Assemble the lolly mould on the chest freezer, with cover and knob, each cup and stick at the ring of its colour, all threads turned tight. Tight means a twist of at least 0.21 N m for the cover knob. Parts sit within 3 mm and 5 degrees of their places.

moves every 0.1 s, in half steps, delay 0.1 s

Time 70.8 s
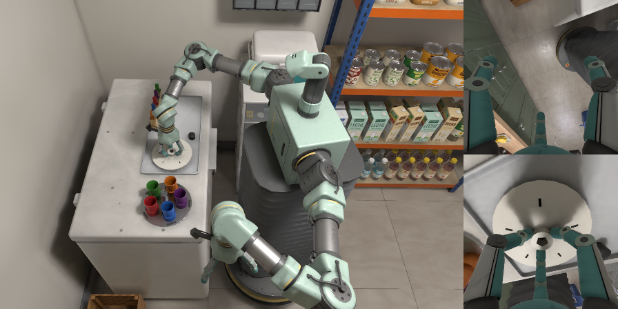C552 R443809491500600500575500566036t500476647i523514647m477513647e473727551 L504746345500600500479500598142t500582647i571459647m429459647e562704309

Rt500519492i479488489m519489490
R502496501t500517493i480488490
R502480501
R502460501t500515493
R500432494501504502500
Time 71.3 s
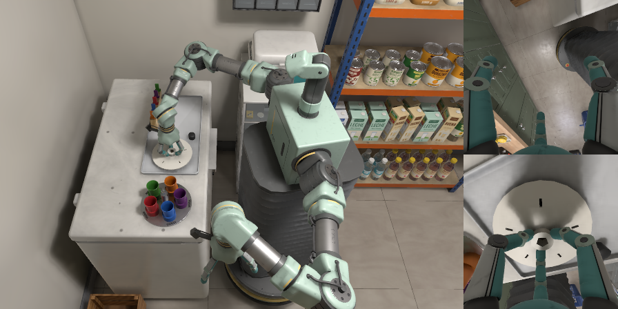C552 R444808491500600500575500566032t500479646i522513646m478513646e473726551 L504746346500600500479500598142t500582647i571459647m429459647e562704309

R503414482500508500500
R502404458500510500500t500517492i479486488m520489489
R503408432500514500500t500519490i476484486m523487487
R504422407500516500500t500521489i474483484m525486485
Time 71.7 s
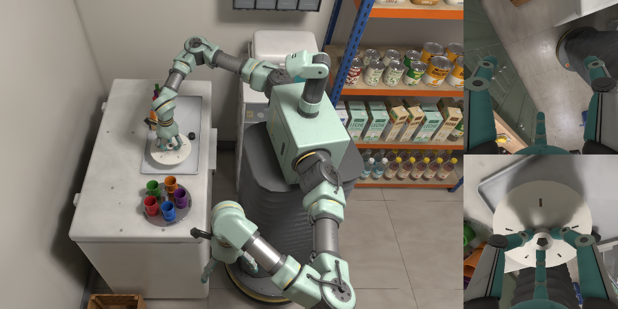C552 R443795488500600500578500563032t500479646i522513646m478513646e473720550 L504746346500600500479500598142t500582647i571459647m429459647e562704309

R504438393500518500500m525486486
R506454384500518500500
R505464380500518500500
R505472380500518500500
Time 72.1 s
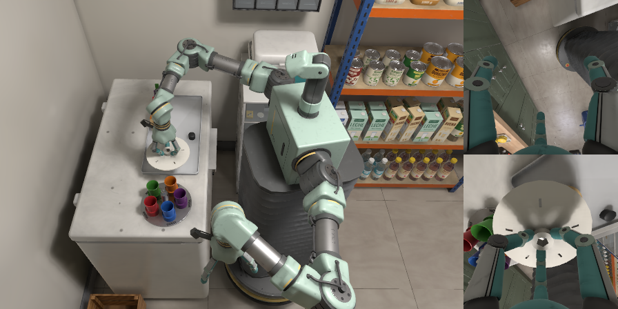C552 R444783470500600500584500554031t500480646i522513646m479513646e466714536 L504746345500600500479500598142t500582647i571459647m429459647e562704309

R505476380500518500500
R505480380500518500500
R505484382500516500500
R505494394498514501500
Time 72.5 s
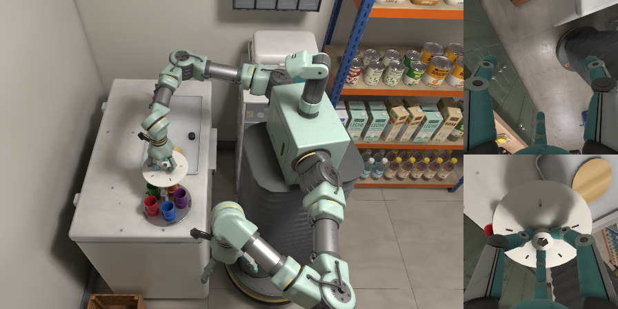C552 R444779448500600501589500545031t500480646i522513646m479513646e461712516 L504746345500600500479500598142t500582647i571459647m429459647e562704309

R504504413498512501500
R504514449
R502520479
hold
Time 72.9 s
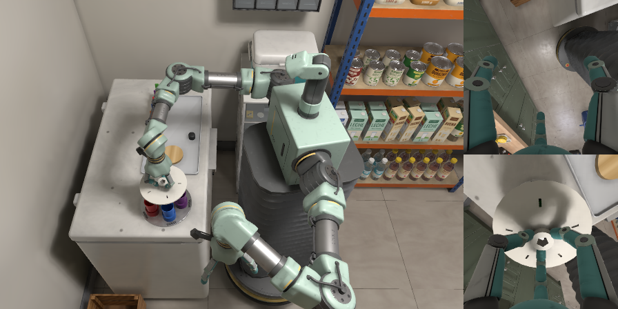C552 R444780431500600501593499538031t500480646i522513646m479513646e461714499 L504746345500600500479500598142t500582647i571459647m429459647e562704309

R501506504
hold
hold
hold
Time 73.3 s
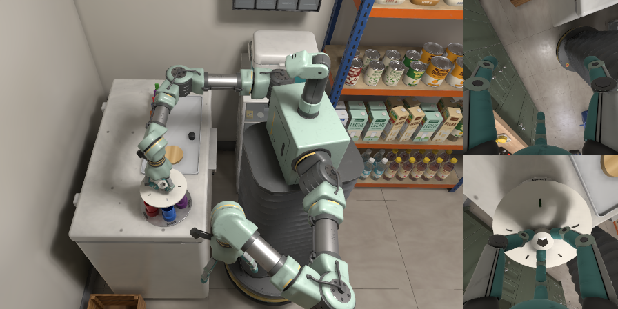C552 R444782431500600500593500537031t500480646i522513646m479513646e460715499 L504746346500600500479500598142t500582647i571459647m429459647e562704309

R500504500501500502500
R498510501
R498516501
R499518502501500502500
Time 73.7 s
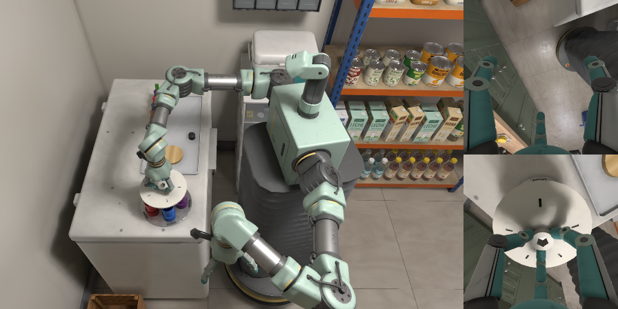C552 R444783430500600501593500537031t500480646i522513646m479513646e460716498 L504746345500600500479500598142t500582647i571459647m429459647e562704309

R501516502
R502514501
R502510501
R503510503
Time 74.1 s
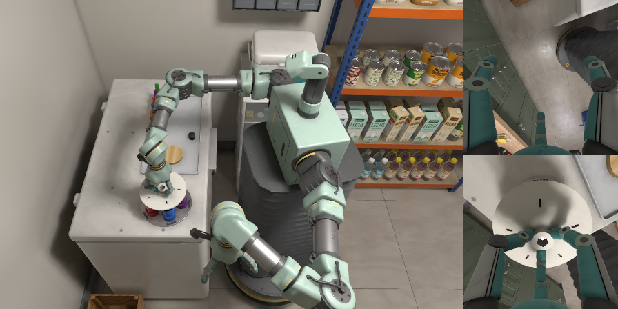C552 R443786430499600501593501537031t500480646i522513646m479513646e460718498 L504746345500600500479500598142t500582647i571459647m429459647e562704309

R503510503
R503512503
R501516504
R501516502
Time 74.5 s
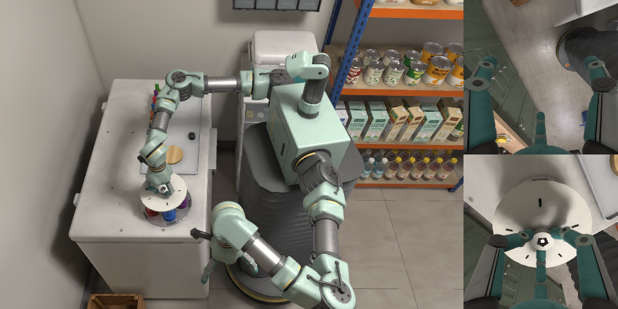C552 R444789430499600501593501537031t500480646i522513646m479513646e460719498 L504746345500600500479500598142t500582647i571459647m429459647e562704309

R501514502
R502508501
hold
hold
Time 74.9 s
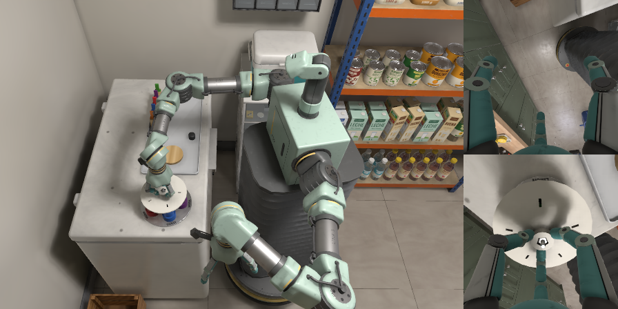C552 R443792430499600501593501537031t500480646i522513646m479513646e460721497 L504746345500600500479500598142t500582647i571459647m429459647e562704309

hold
R503502503t500510495i485491493m513492494
Rt500499500i499500500m501500500
Rt500499500i501501500m499501500
R501500504t500498500i502501500m498501500
Rt500497500i503502500m497502500
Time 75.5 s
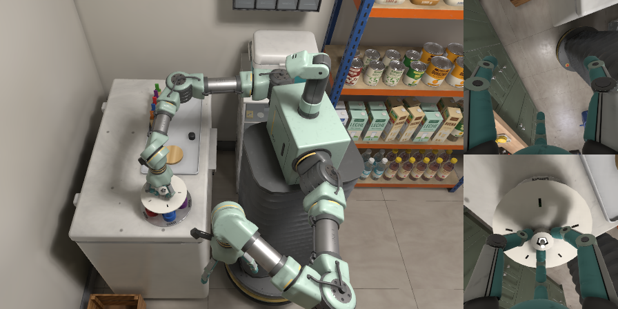C552 R444792430499600501593501537035t500477646i524514647m477514646e460721497 L504746345500600500479500598142t500582647i571459647m429459647e562704309

R501496502t500490500i507504500m493504500
R502486501t500489500i508504500m491505500
R504476505i508504500m492504501
R507460517500496500500i502501500m498501501
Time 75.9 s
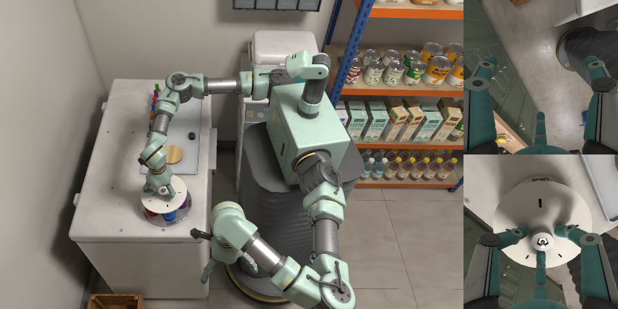C552 R443791430499600501593501537053t500467646i530518647m470518646e460721497 L504746345500600500479500598142t500582647i571459647m429459647e562704309

R508450535500492500500i499499500
R515458566500480500500i498499500m502499500
R522476598500470500500
R528498617499460498500
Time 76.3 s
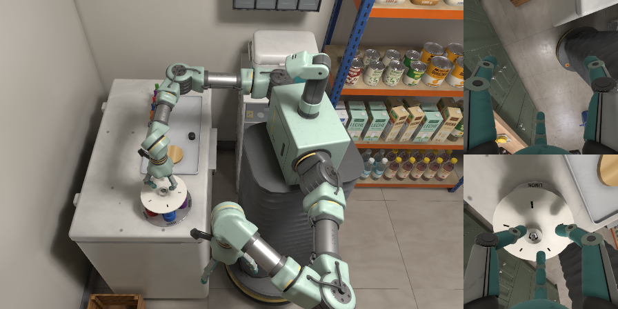C552 R445784437499600501590501544055t500465646i531518647m469518647e460716503 L504746345500600500479500598142t500582647i571459647m429459647e562704309

R529510621499456498500
R527518615501454498500
R526522611502454499500
R524524605502454499500
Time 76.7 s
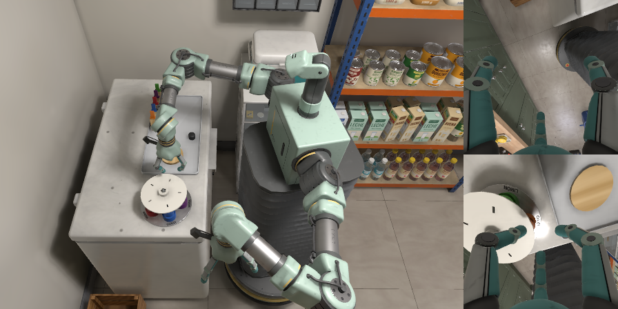C552 R450787458499600501575500567054t500465646i531518647m470518647e463715523 L504746346500600500479500598142t500582647i571459647m429459647e562704309

R526526603500454500500
R525526599499454498500
R525526599499454498500
R523526600499454498500
